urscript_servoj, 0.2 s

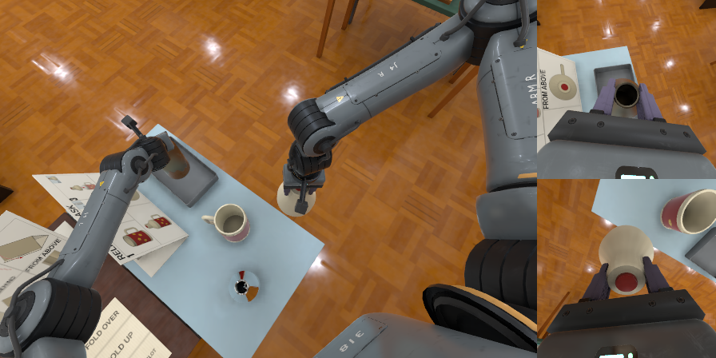R joints 101 46 -128 127 -61 -11 -162, 344 -231 324, 0 0 -100, 55 84 0, 56. L joints 62 7 -79 50 -28 -40 -85, 732 27 288, 67 -6 -74, -8 -100 0, 39. Torso joints 660. Base. Camera 206 -32 987, 30 -21 -93, -58 -82 0
servoj([1.7568, 0.8090, -2.2300, 2.2144, -1.0636, -0.1975, -2.8243]) # right
rq_move(104) # right
servoj([1.0750, 0.1276, -1.3859, 0.8784, -0.4827, -0.6955, -1.4809]) # left
rq_move(150) # left
set_torso([0.660])
set_base([0.000, 0.000, 0.0000])

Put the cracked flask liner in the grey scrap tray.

rq_move(130) # right
servoj([1.0712, 0.1229, -1.3927, 0.8669, -0.4717, -0.6874, -1.4851]) # left
rq_move(176) # left
set_base([0.000, 0.000, 0.0003])
